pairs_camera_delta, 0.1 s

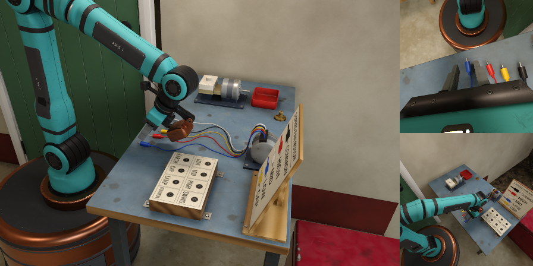R -172 -1 1090, -53 62 59, 30 -51 81, 34. Camera 650, 2 -84 -54

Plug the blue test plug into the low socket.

position x=-3 y=+20 z=+13 rotation rx=+0.0 ry=+0.8 rz=+0.6
